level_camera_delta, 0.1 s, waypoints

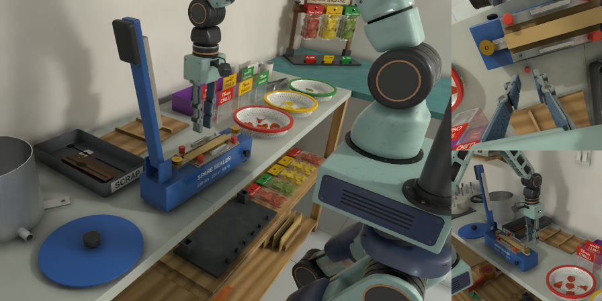R -32 426 911, 1 100 0, -60 0 -80, 28. Base. Camera 1307, 3 49 87, 100 -7 0

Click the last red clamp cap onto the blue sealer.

R496543503500501501500 B500500500
